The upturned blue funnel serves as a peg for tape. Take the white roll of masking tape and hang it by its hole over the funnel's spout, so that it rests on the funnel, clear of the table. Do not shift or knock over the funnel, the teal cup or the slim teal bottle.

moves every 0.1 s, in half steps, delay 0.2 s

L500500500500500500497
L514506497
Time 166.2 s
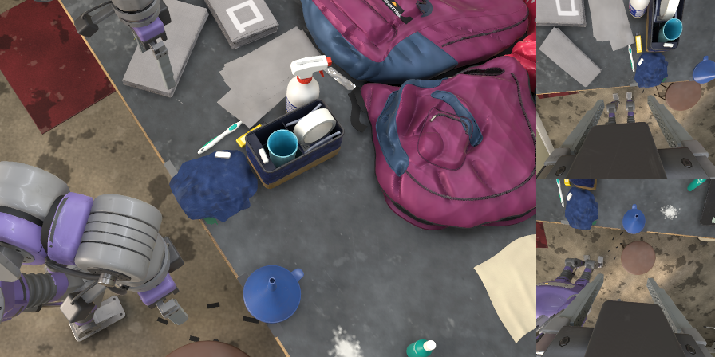C567 R464693290500600500555500416080e364648306 L451707390500600500555500416080e350660382

L536514488501500497493
L560524482504500494500
L578532479508502488494
L588538477511502480500
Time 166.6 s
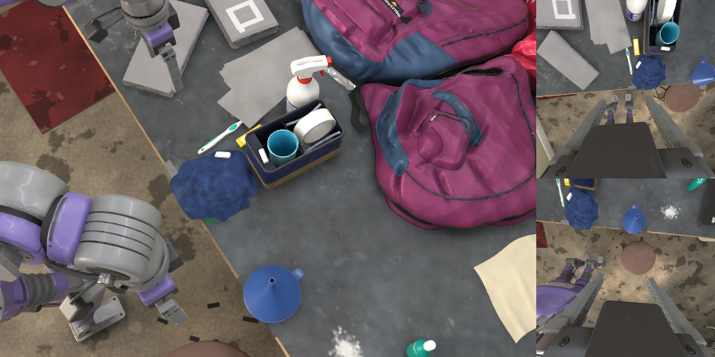C567 R464693290500600500555500416080e364648306 L457709389501600501555500416073e353662381

L591542478515502474495
L591542480517502472500
L590542483518502471496
L585542485518504469500
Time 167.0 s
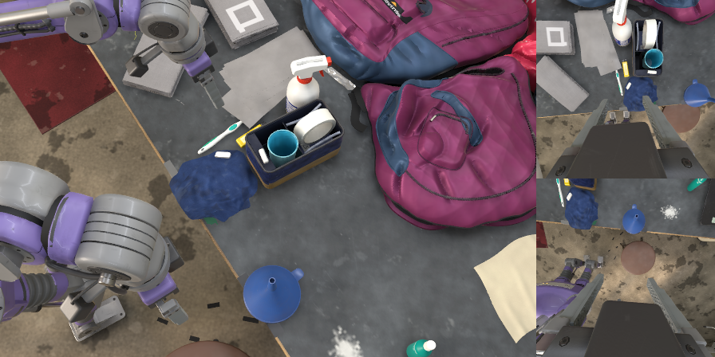C567 R464693290500600500555500416080e364648306 L476718384516598510554500416062e362668378

L579540487518504469500
L572540492518502469500
L565540495518502469500
L565544500517502472500
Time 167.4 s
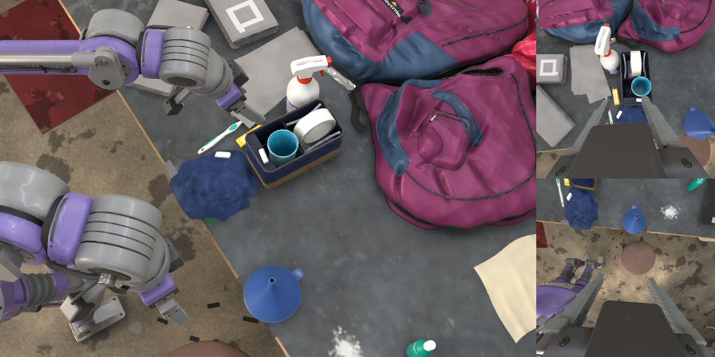C567 R464693290500600500555500416080e364648306 L494727381538590522552500414058e366672375

L564552502514502477500
L556556505511502485500
L544554508
L525540509501500497500
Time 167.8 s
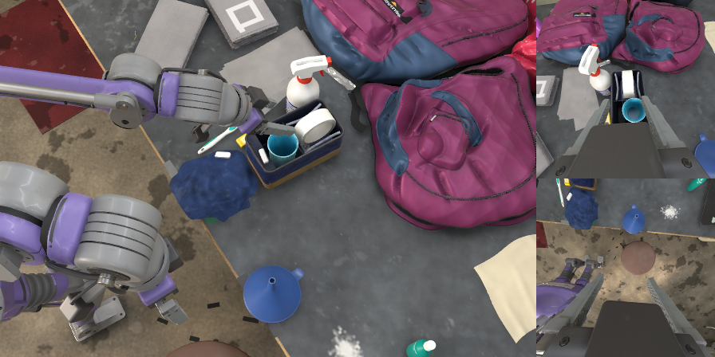C567 R464693290500600500555500416080e364648306 L508738381554578531550500414058e370676372

hold
L500502500
hold
hold
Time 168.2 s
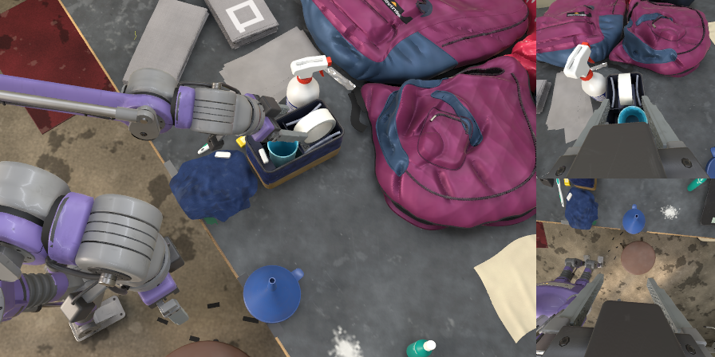C567 R464693290500600500555500416080e364648306 L513744383556576532550500414058e375682372

L507508506
L518522512
L526532515
L528536517
L525534514
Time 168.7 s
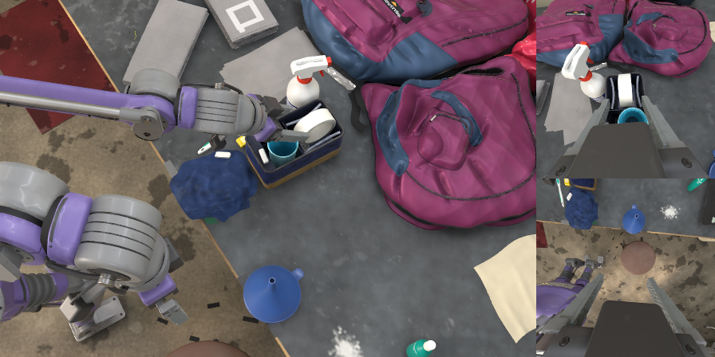C567 R464693290500600500555500416080e364648306 L514746384556576532550500414058e377684372

L519526510
L511516506
hold
hold
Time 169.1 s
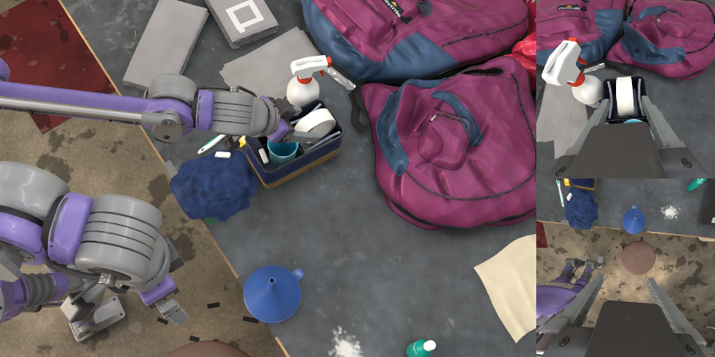C567 R464693290500600500555500416080e364648306 L520753387556577532550500414058e382692373

L500500500498500501460
L500500500498500501460
L501500502500500500460
L500500500500502500460
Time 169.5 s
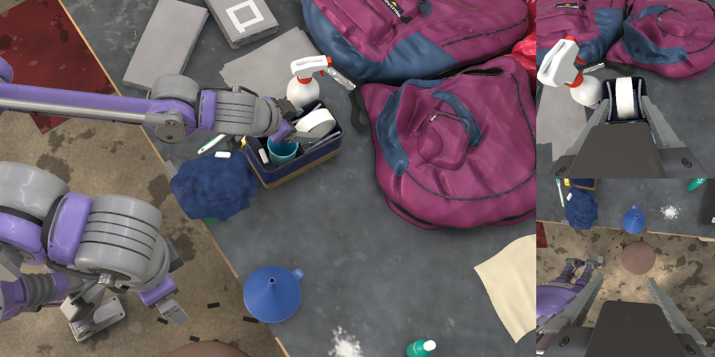C567 R464693290500600500555500416080e364648306 L520754387556577532550500414058e382693373

L500500500500500500469
hold
hold
L500500500
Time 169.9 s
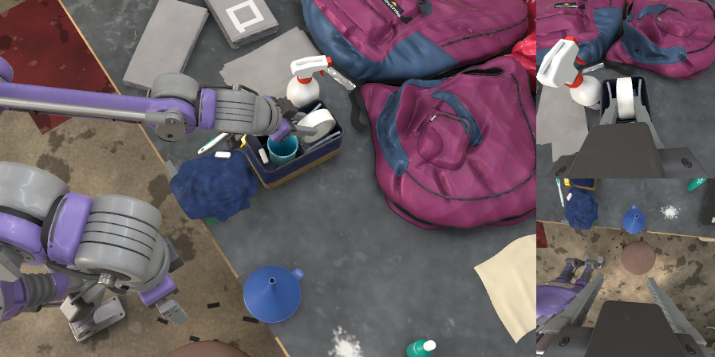C567 R464693290500600500555500416080e364648306 L520754387556577532550499413028e382693373

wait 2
L500472500502500499500
L499442498504502494500
L495418493507502486500
L493408488505500481500
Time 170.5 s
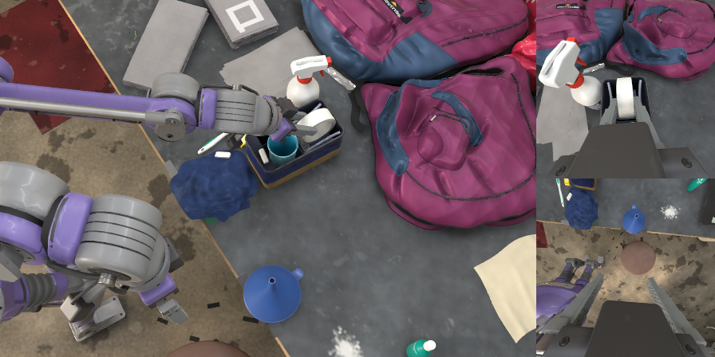C567 R464693290500600500555500416080e364648306 L520752387556577532550500414028e382693373

L491414478491502484500
L489432472474506489500
L487454468467508492500
L486468465465508493500
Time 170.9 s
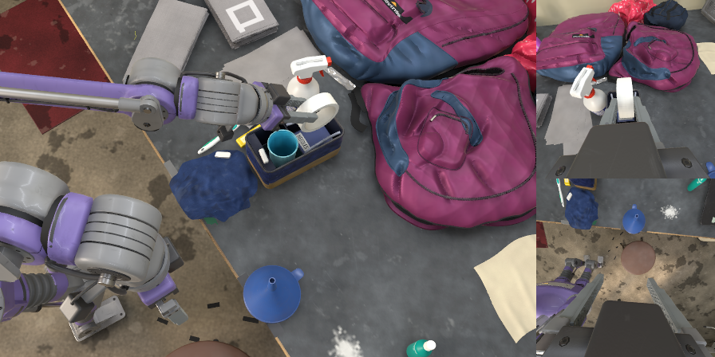C567 R464693290500600500555500416080e364648306 L519736385563570533549497413028e375682373

L485478458465508493500
L485484452465508493500
L481488443465508493500
L478494435465508493500
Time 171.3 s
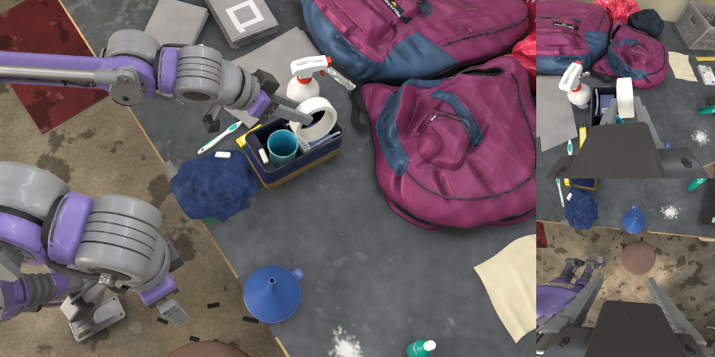C567 R464693290500600500555500416080e364648306 L516726376569572509543470415028e369674375

L478498429465508493500
L478500425465508493500
L476504419465508495500
L475506417465508495500
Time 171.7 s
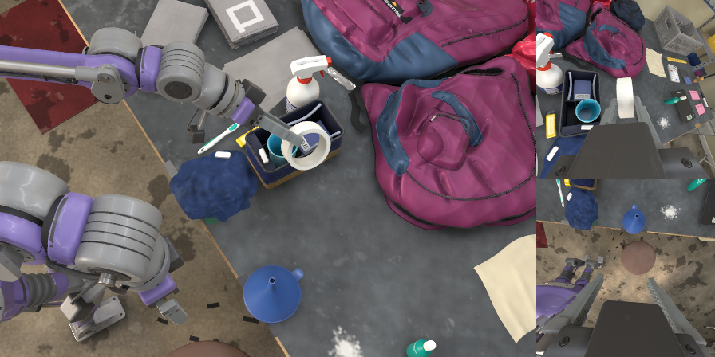C567 R464693290500600500555500416080e364648306 L511724363573567487536446424028e362669376

L474508415465508493500
L474512414463508493500
L475516417465508493500
L478518420465508493500
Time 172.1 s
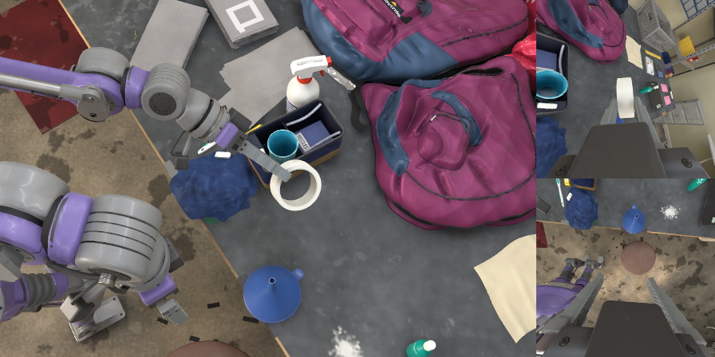C567 R464693290500600500555500416080e364648306 L507725347575559469530428437028e359665375

L480518424465508493500
L480520430465508493500
L481524437465508493500
L483528442465508495500
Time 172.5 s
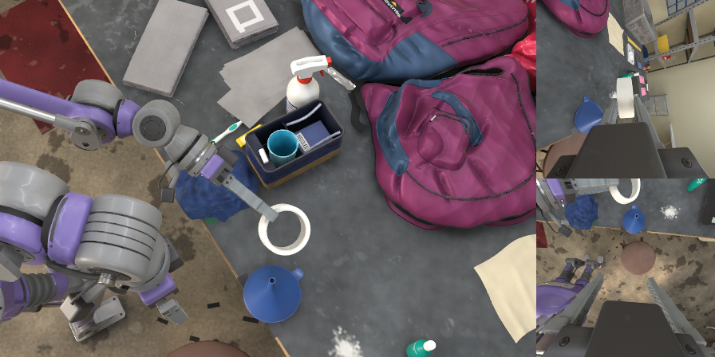C567 R464693290500600500555500416080e364648306 L501729327575541449522411460028e359666373

L487534451473508496500
L491538463479506496500
L494526479
hold
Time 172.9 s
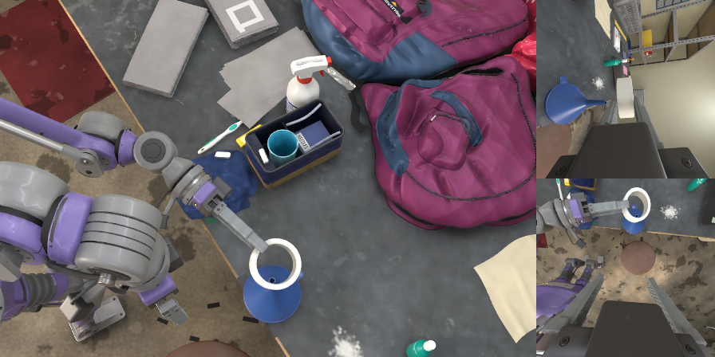C567 R464693290500600500555500416080e364648306 L497735315574524437516403482028e365671371

hold
hold
L502522499497500499500
L503548497
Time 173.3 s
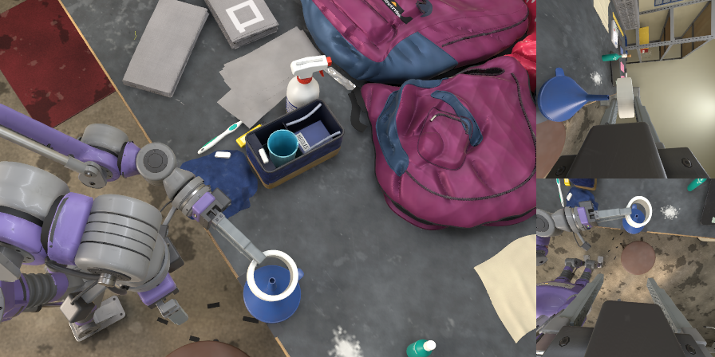C567 R464693290500600500555500416080e364648306 L497739312573520435514402486028e367673370

L504568498497500499500
L500578500
L500576500
L500566500500500500500
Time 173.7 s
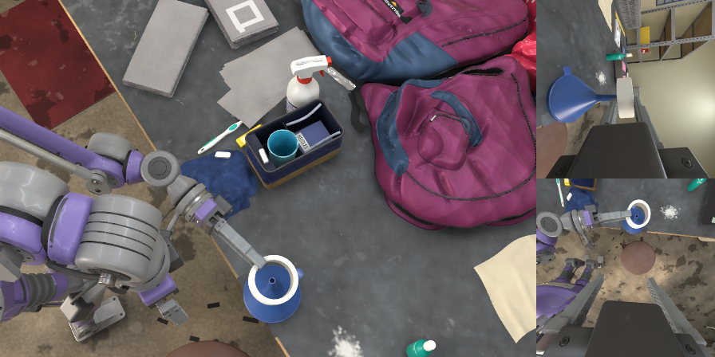C567 R464693290500600500555500416080e364648306 L497748311573518435514402488028e372678369

L500550500
L500536500
L499518498500500500500
hold
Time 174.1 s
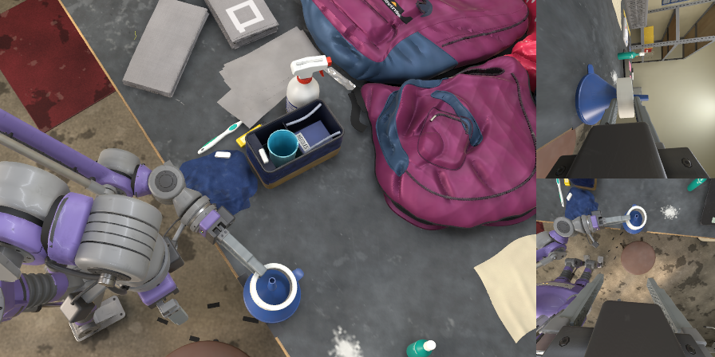C567 R464693290500600500555500416080e364648306 L497762311574517435513402489028e378687368

hold
L500500500
L500500500500500500510
L500500500500500500509
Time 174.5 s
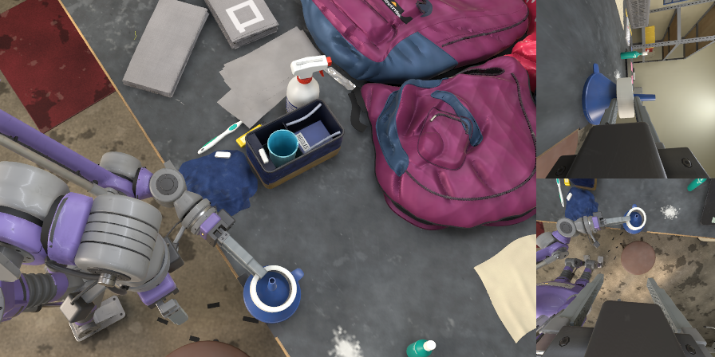C567 R464693290500600500555500416080e364648306 L497765311574518435513402489028e379689368

hold
hold
L502502499
L497504503507500508500
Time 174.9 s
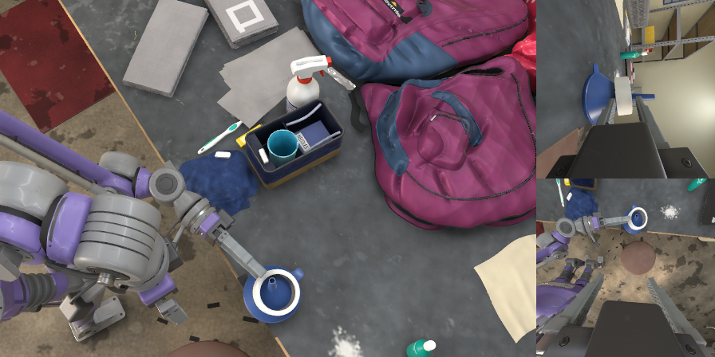C567 R464693290500600500555500416080e364648306 L497764311574517434513402489036e379688368

L491506510513500516500
L475502523512500513500
L456494540504500505540
L443478551500500500540
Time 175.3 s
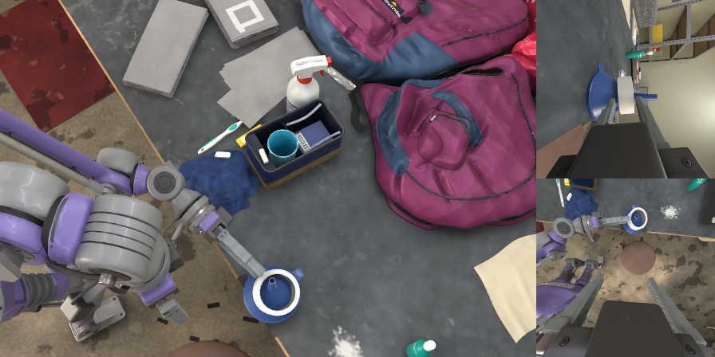C567 R464693290500600500555500416080e364648306 L495765313572526436520404483037e377686368

L440464554500500500540
L446454548500500500532
L457452539
L474470521
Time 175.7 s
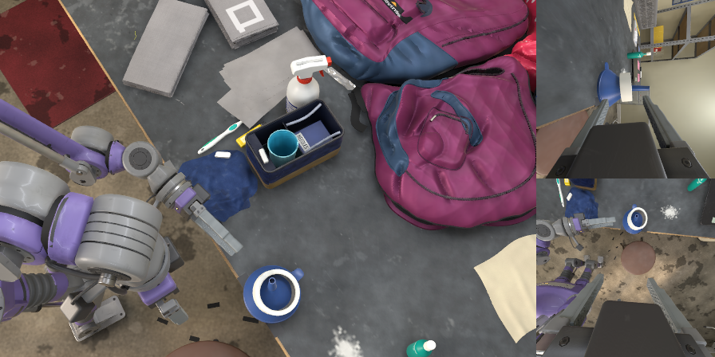C567 R464693290500600500555500416080e364648306 L485761322572527436521404482063e370676373

L492490507
hold
hold
hold
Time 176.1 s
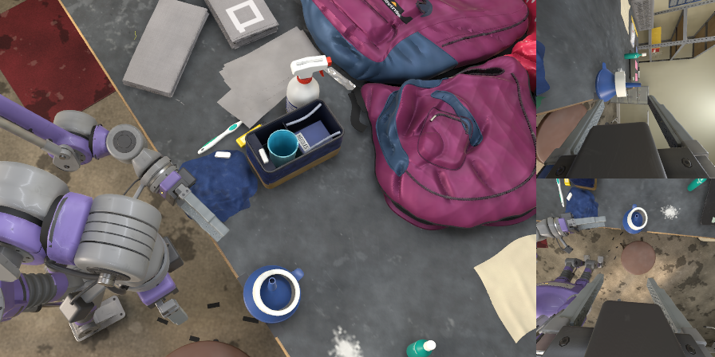C567 R464693290500600500555500416080e364648306 L478754328572527436521404482080e364669376

L500500500
hold
hold
hold
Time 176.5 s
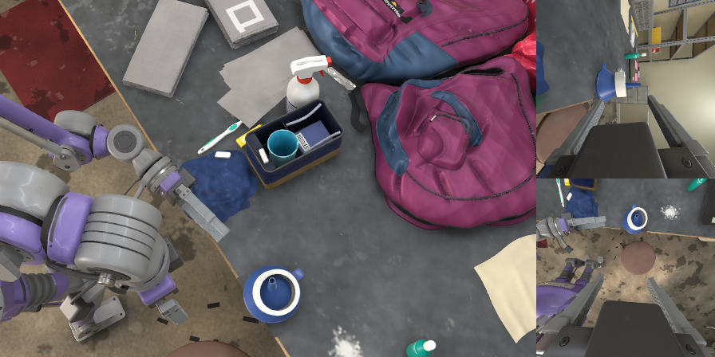C567 R464693290500600500555500416080e364648306 L478754328572527436521404482080e364670376

hold
hold
hold
hold
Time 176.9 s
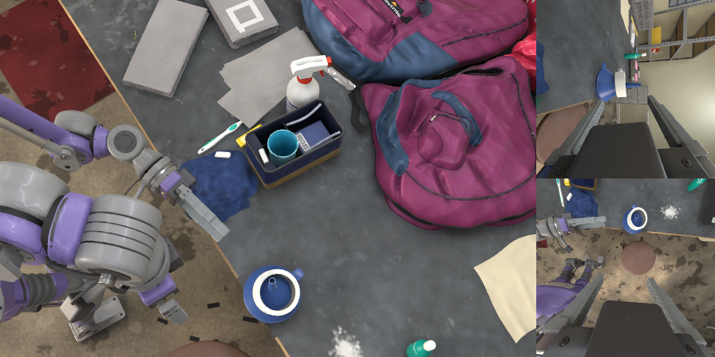C567 R464693290500600500555500416080e364648306 L479754328572527436521404482080e364670376

done
